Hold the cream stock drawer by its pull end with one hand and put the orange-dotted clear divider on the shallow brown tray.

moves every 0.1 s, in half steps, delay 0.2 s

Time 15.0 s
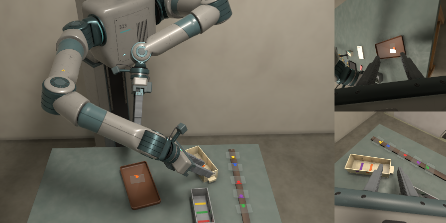C537 R524734476564571530543500410055e407669496 L467717505493577437483561577060e541642592

R449414479
R464436485
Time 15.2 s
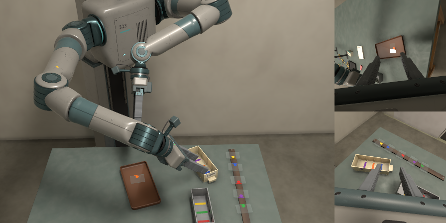C537 R519725474564571530543499410060e402665496 L467717505493577437483561577060e541642592

R481462493
hold
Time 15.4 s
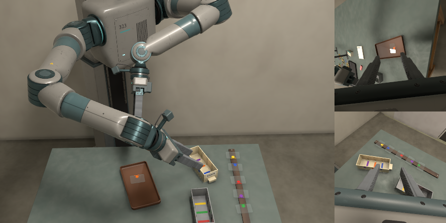C537 R515719472564570530543500410060e400663496 L467717505493577437483561577060e541642592

hold
hold
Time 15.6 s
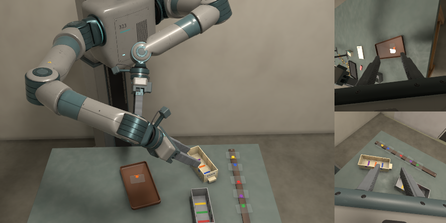C537 R514718471564570531543500410060e399662496 L467717505493577437483561577060e541642592

R499496504 L500496502
hold
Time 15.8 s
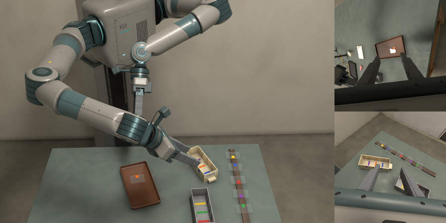C537 R514718471564570531543500410060e399662496 L467717505493577437483561577060e541642592

hold
hold
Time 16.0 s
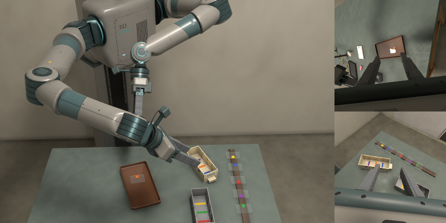C537 R514717471564570531543500410060e399662496 L467717505493577437483561577060e541642592

hold
hold
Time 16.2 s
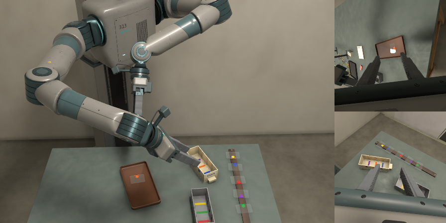C537 R514717471564570531543500410060e399662496 L467717505493577437483561577060e541642592

hold
hold
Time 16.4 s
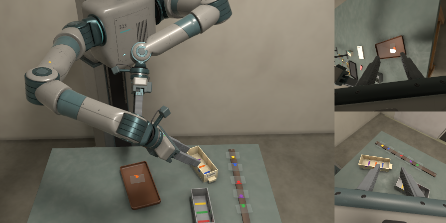C537 R514717471564570531543500410060e399662496 L467716505493577437483561577060e541642592

done
